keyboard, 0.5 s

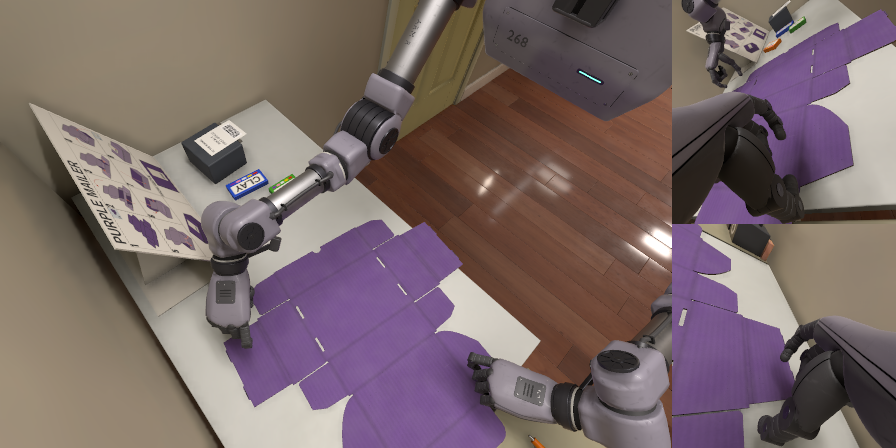R -150 701 192, 0 99 -10, 3 -10 -99, 44, tips 15 4 123, 24 82 118, 5 43 74, -11 40 66, -27 38 60. L 317 700 87, -9 99 5, 87 11 -47, 26, tips 15 -18 109, 23 -75 109, 5 -44 74, -11 -40 66, -27 -38 59. Base. Camera 746, 4 85 52, 100 -4 0

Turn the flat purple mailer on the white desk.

R> f10 w1 x18 thumb 0 9 -8 index 0 -7 -4 little 0 1 -1 L> a2 f10 w1
